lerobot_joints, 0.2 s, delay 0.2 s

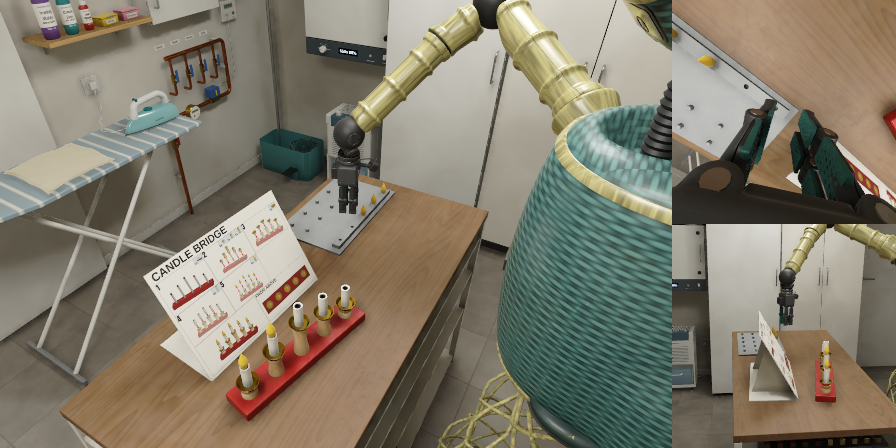R joints 124 40 31 109 -73 -50 28, 698 -276 172, 0 0 -100, -37 93 0, 30. Torso joints 805. Base. Camera 142 716 947, 42 -69 -60, -86 -51 -1
{"j1.pos": 123.8, "j2.pos": 39.6, "j3.pos": 30.8, "j4.pos": 109.5, "j5.pos": -73.0, "j6.pos": -49.8, "j7.pos": 28.1, "grip.pos": 27, "t1.pos": 804.8, "forward.pos": 0.0, "left.pos": 0.0, "turn_left.pos": 0.0}

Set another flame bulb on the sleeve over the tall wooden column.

{"j1.pos": 122.1, "j2.pos": 45.8, "j3.pos": 30.0, "j4.pos": 105.4, "j5.pos": -74.8, "j6.pos": -51.7, "j7.pos": 3.0, "grip.pos": 27, "t1.pos": 804.2, "forward.pos": 0.0, "left.pos": 0.0, "turn_left.pos": 0.0}
